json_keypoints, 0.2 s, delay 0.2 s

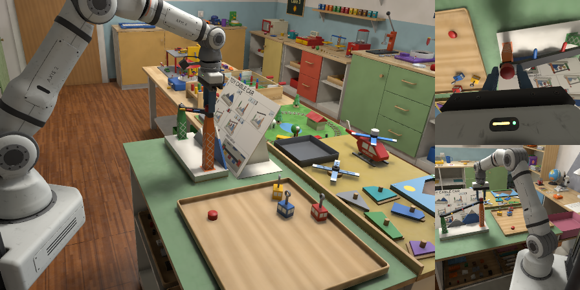R 504 -394 268, -1 0 -100, 84 54 0, 37. Base. Camera -596 -618 668, 89 15 -43, 19 -98 4
{"arm": {"points": [505.1, -393.8, 388.4, 480.4, -408.9, 268.5, 528.4, -378.2, 268.3]}, "base": [0.0, 0.0, 0.000]}

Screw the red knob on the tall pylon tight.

{"arm": {"points": [504.3, -393.5, 388.2, 495.2, -398.5, 268.2, 512.1, -387.8, 268.1]}}
